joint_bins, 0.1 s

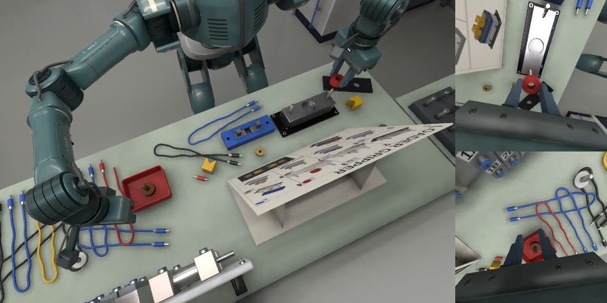R joints 95 61 -80 70 -92 104 -150, 509 -465 123, 1 1 -100, -36 -93 -1, 30. L joints 105 51 -85 117 106 -100 -22, 383 195 147, 0 0 -100, -100 0 0, 34. Torso joints 246. Base. Camera 684 -256 667, -39 13 -91, 40 92 -4

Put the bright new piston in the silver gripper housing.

128 128 128 128 128 128 128 71 128 128 128 128 128 128 128 1 128 129 115 128
